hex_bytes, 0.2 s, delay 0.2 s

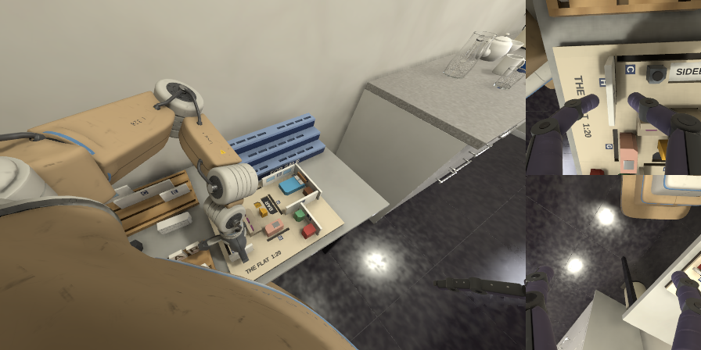R 391 383 12, 0 100 0, -88 0 48, 126, tips 0 -74 146, 0 74 147. L -73 577 168, 3 100 -3, -49 4 87, 31, tips 0 24 146, 0 -23 146. Base. Head 29 52. Camera 662, 0 79 62, 100 0 0

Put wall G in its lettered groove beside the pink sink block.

7FE8047FF8008008000008008008008008008008579FB7DA800800800C14800800800800800800800800800800800
